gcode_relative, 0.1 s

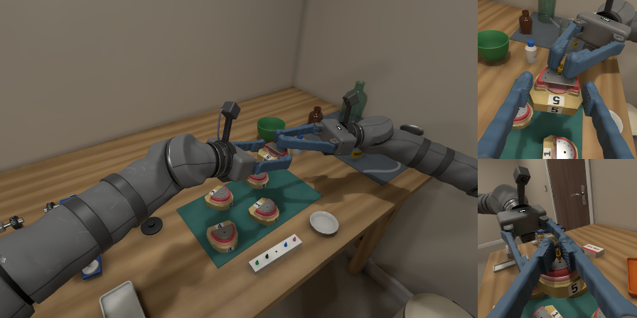R 552 29 194, 14 99 8, 99 -14 0, 6. L 545 55 163, 35 -85 -39, -93 -37 0, 67. Camera 141 283 508, 74 -27 -62, -34 -94 0

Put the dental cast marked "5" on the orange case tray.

T1 G91 G1 X-0.5 Y-0.2 Z-0.2 A0.0 B0.0 C0.0 S7.0
T2 G91 G1 X0.0 Y0.0 Z0.0 A0.0 B0.0 C0.0 S56.8
